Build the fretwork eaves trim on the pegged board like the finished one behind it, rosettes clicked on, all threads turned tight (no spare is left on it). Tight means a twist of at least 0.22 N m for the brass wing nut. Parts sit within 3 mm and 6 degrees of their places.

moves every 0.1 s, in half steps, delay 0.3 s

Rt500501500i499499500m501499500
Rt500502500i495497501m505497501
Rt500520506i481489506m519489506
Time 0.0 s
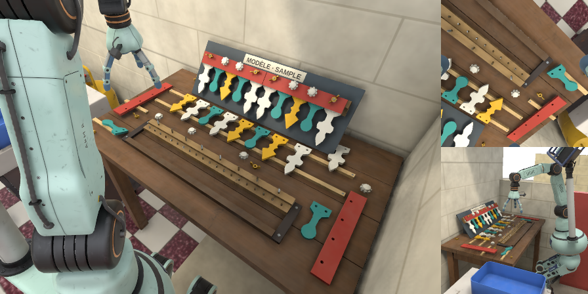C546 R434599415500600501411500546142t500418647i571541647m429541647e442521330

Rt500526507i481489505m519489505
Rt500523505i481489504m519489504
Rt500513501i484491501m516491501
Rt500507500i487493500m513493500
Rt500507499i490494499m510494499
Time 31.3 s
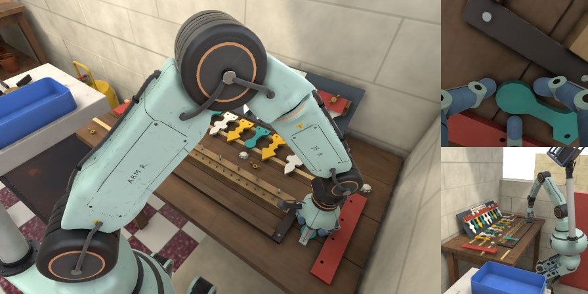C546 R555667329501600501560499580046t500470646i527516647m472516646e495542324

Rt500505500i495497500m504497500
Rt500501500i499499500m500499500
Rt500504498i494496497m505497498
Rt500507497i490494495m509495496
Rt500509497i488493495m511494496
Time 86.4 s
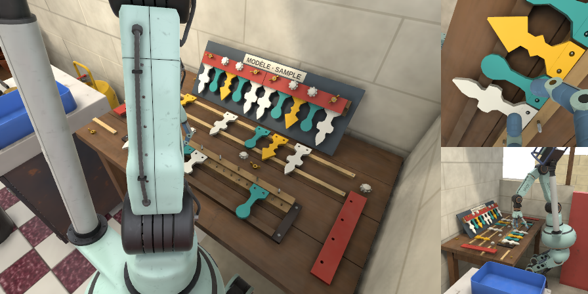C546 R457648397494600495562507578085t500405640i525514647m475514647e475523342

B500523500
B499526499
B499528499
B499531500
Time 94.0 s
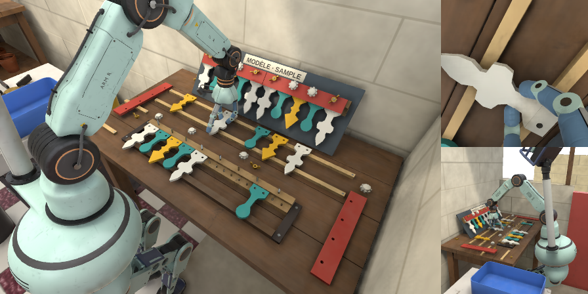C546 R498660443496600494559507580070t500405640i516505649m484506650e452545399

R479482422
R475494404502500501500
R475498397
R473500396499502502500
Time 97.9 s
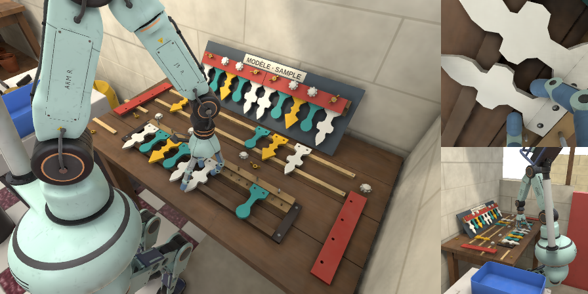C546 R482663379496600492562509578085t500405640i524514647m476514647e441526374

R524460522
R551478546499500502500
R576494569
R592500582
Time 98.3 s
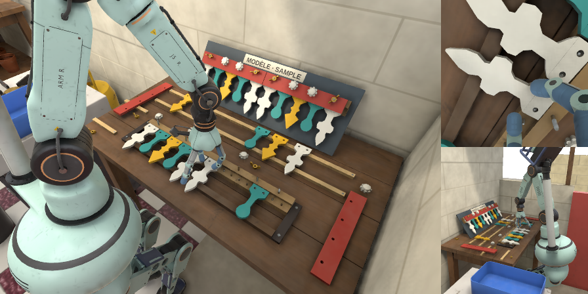C546 R483655381496600492562509578085t500405640i524514647m476514647e437524372

R599502592
R601502593503500500500
R600502590
R592502584
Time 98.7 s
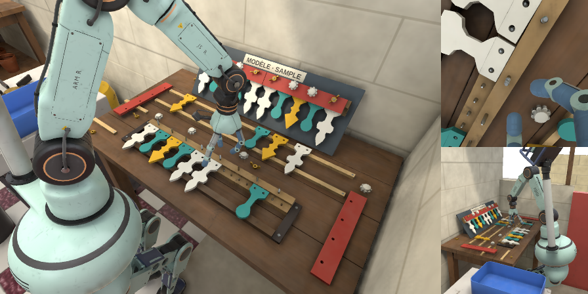C546 R500653396495599491562510578085t500405640i524514647m476514647e445529377

R577504571
R553508547
R529514525
R511510508
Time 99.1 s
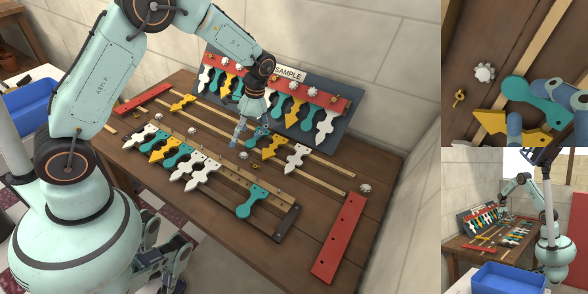C546 R521653415494599492562510578085t500405640i524514647m476514647e459542387

R503504502
hold
hold
R501518496503498500500
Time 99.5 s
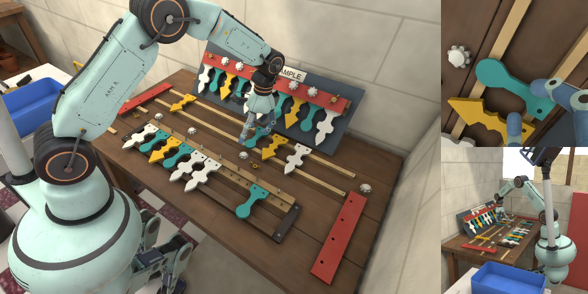C546 R527655420494600492562509578085t500405640i524514647m476514647e465549390

R502536494506496499500
R501542496
R500536500
R500522500500498500500
hold
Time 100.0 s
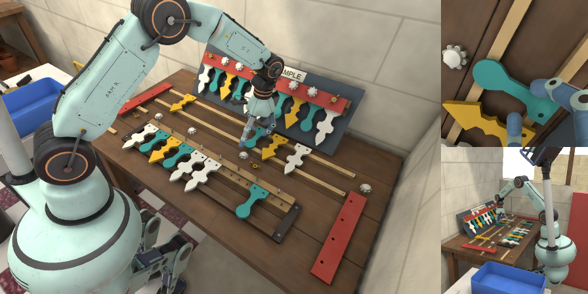C546 R527659420495600494561507579085t500405640i524514647m476514647e466550390

hold
hold
Ri491495500m509495500
Ri492496501m508495501
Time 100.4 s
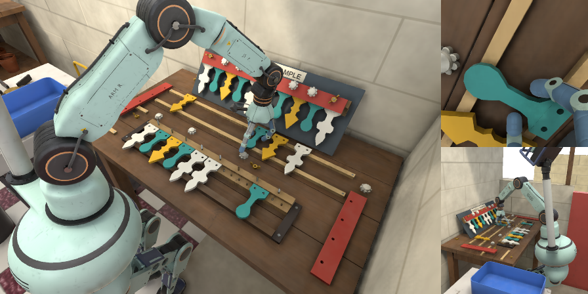C546 R527664420495600495560507580085t500405640i524514647m476514647e467552391

Ri491495501m509495500
Ri491495499m509495499
hold
Ri490495497m510495497
Ri486494495m514495495
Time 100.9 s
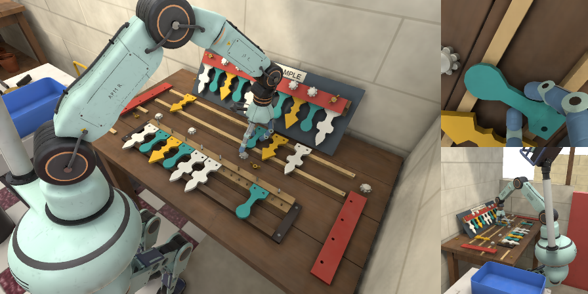C546 R527664420495600495560507580074t500405640i517510648m483510648e467552391

Ri484495494m516496494
Ri482496492m519497492
Ri479498490m521499490
Ri478500490m522501490
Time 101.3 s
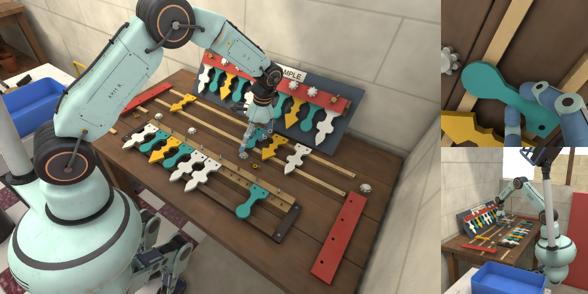C546 R527664420495600495560507580069t500405640i515506648m485505648e467552391

hold
R500498500
R500484500
R500466500
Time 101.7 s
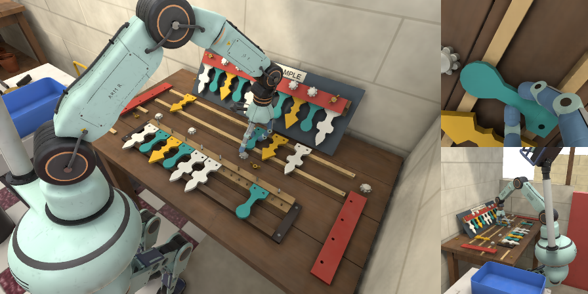C546 R527664420495600495560507580068t500405640i514505648m486505648e467552391

R500442500
R498426496
R490434483
R477456464
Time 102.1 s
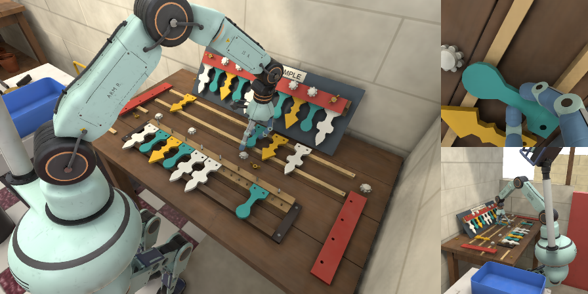C546 R527660420495600495560507580069t500405640i514507649m486507648e466550390

R461478441
R449494423
R446498418
R443500414
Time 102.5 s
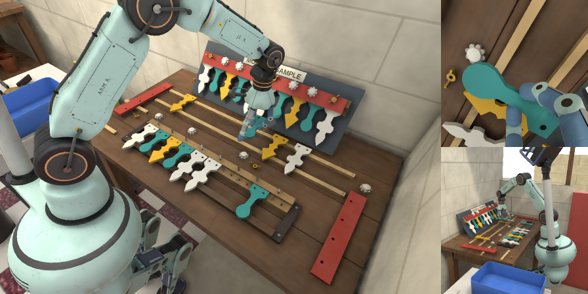C546 R524647415496600495560507580069t500405640i514507649m486507648e460542386

R444500416
R442500415
R442500415
R442500415
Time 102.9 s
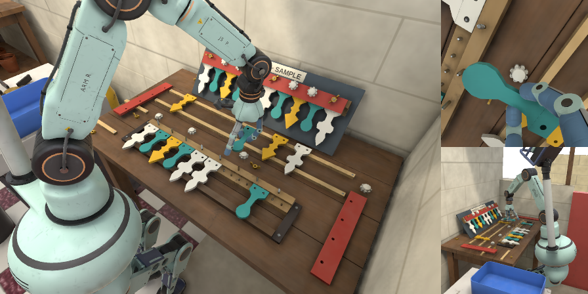C546 R513647398496600495560506580069t500405640i514507649m486507648e451532378

R446504420
R455512432
R472534456
R488554482
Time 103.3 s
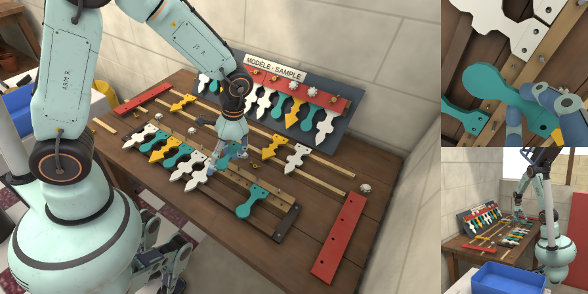C546 R500647379496600495560506580069t500405640i514507649m486507648e441525371

R496552495
R498538499
R500520500
R500506500
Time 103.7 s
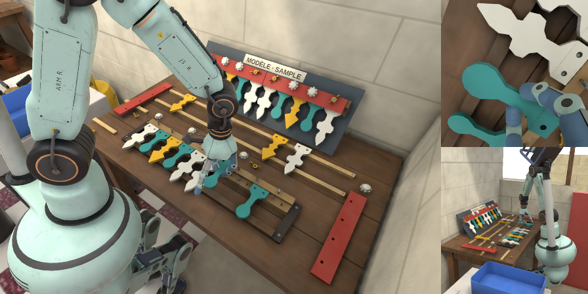C546 R493654369495600495560507580069t500405640i514507649m486507648e441525369

hold
hold
R502508501500504500500
R502514504498506499500
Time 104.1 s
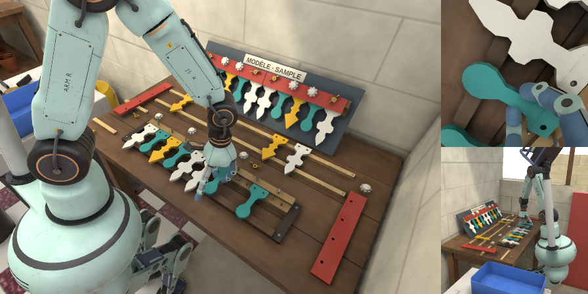C546 R493659369495600495560507580069t500405640i514507649m486507648e445527370

R500518503
R500516500
R500510500
hold
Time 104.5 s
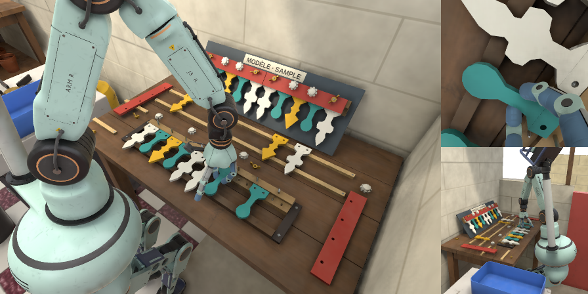C546 R493662369495600494562507578069t500405640i514507649m486507648e447528370

hold
Ri510506500m490506500
Ri508504499m492504499
Ri508504499m492504499
Ri509505499m491505499
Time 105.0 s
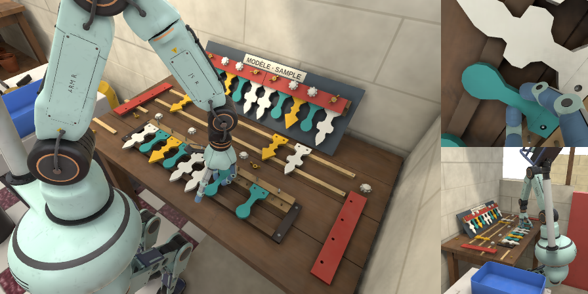C546 R493663369496600494562507578069t500405640i514507649m486507648e448529371

Ri505504500m495503500
Ri502502500m498502500
hold
hold
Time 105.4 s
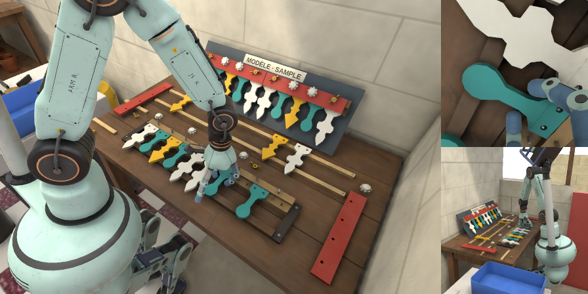C546 R493663369496600494562507578084t500405640i524513647m476513647e448529371

Ri499500499
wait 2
R500484500
R500466500
R505446503m500500499
R513436509
R536452528
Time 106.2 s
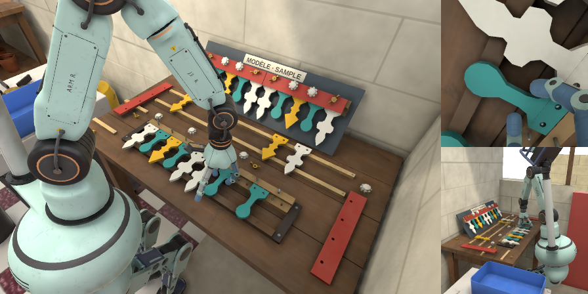C546 R493661369495600494562507578085t500405640i524514646m475514647e447528370

R560478550
R583494570499498502500
R594500578
R599502582500498500500
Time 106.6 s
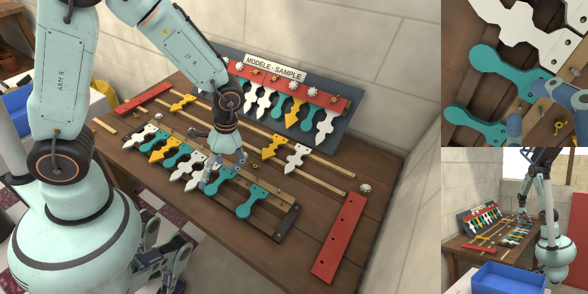C546 R499650373496600494562507578085t500405640i524514646m475514646e441525369

R601502583
R599502582501498498500
R594504578501498498500
R583510570501498498500
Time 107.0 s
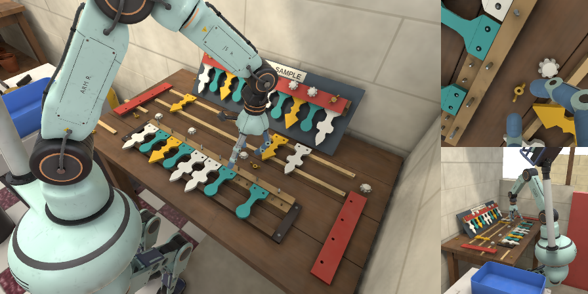C546 R519649391495600493561509579085t500405640i524514646m475514646e454534376

R567520554501498498500
R539528532
R517532514
R505520503
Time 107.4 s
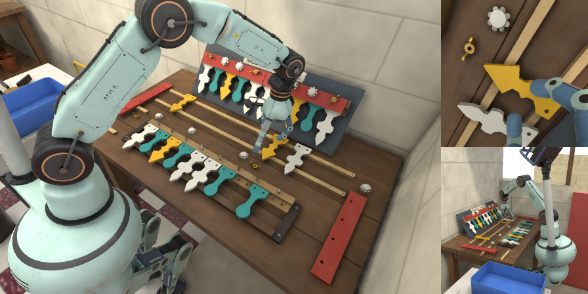C546 R539650407494600493560509580085t500405640i524514646m475514646e468548383

hold
hold
hold
R500518497
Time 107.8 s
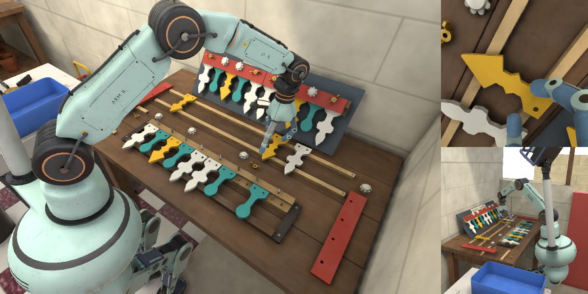C546 R542655410495600493559509580085t500405640i524514646m475514646e473556386

R499536494501502498500
R500540497
R498534499
R498520499
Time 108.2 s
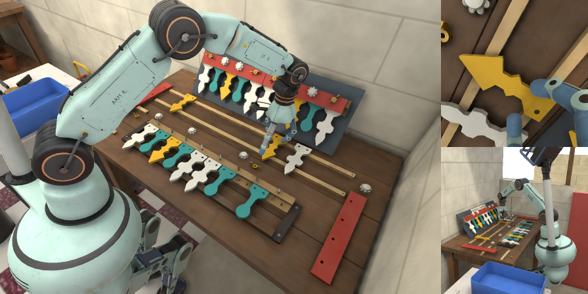C546 R542659409496600493560508580085t500405640i524514646m475514646e474557386

hold
R500500500
hold
Ri491495500m509495500
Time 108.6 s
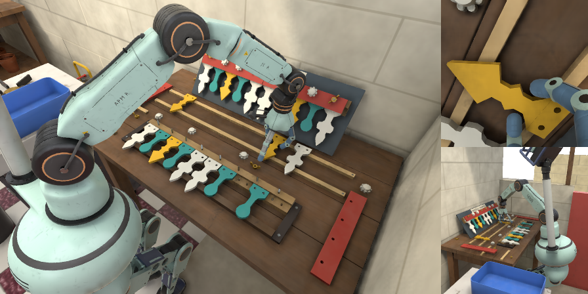C546 R542664409496600494560508580085t500405640i524514646m475514646e475558386

Ri492496502m508496502
Ri492496501m508496501
Ri491495499m509495499
hold
Ri488494497m511494498
Ri487495497m512496498
